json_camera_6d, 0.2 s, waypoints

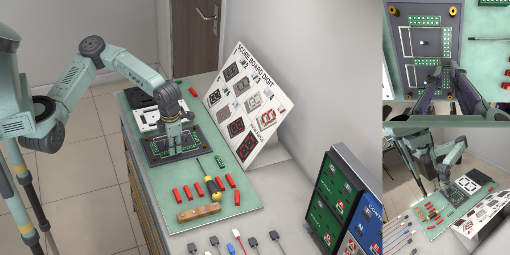R -61 71 1503, 6 72 69, 35 63 -69, 15. Base. Camera 1115, 0 -74 -67
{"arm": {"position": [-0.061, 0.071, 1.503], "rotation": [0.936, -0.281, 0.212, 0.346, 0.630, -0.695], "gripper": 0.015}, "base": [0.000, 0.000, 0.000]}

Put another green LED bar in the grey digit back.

{"arm": {"position": [-0.064, 0.075, 1.504], "rotation": [0.937, -0.269, 0.223, 0.346, 0.632, -0.694], "gripper": 0.010}, "base": [0.000, 0.000, 0.000]}
